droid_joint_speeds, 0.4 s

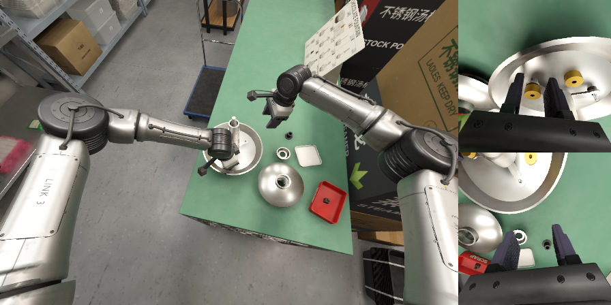R joints 81 26 -89 74 92 -78 -55, 621 -124 189, -4 19 -98, 98 20 0, 52. L joints 88 18 -119 99 77 -51 28, 484 19 89, 10 -16 -98, 86 52 0, 33. Torso joints 468. Base. Camera 221 4 716, 43 3 -90, 6 -100 0

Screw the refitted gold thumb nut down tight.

[0.00, 0.00, 0.00, 0.00, 0.00, 0.00, 0.00, 0.45, -0.10, -0.08, 0.12, 0.06, -0.35, -0.37, 1.84, 0.65, 0.002, 0.000, 0.000, 0.000]
